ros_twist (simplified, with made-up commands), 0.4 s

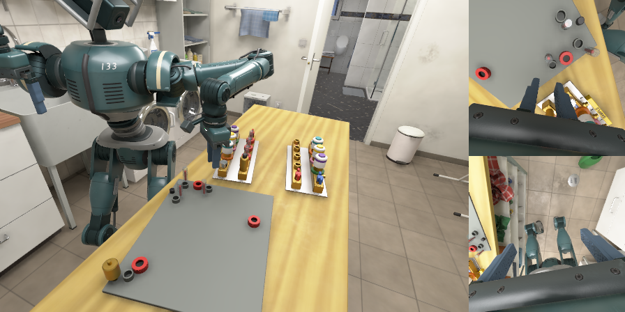R 347 -63 1152, 0 0 -100, 0 -100 0, 110. L 270 403 990, 0 -1 -100, -88 -48 0, 26. Base. Camera 870 473 1383, -85 -1 -52, -5 100 6

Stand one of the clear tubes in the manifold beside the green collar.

right_twist: {linear: {x: 0.000, y: 0.000, z: 0.000}, angular: {x: 0.00, y: 0.00, z: 0.00}}
right_gripper: {position: 0.110}
left_twist: {linear: {x: 0.034, y: -0.047, z: -0.072}, angular: {x: 0.00, y: 0.00, z: 0.00}}
left_gripper: {position: 0.026}
cmd_vel: {linear: {x: 0.000, y: 0.000}, angular: {z: 0.000}}
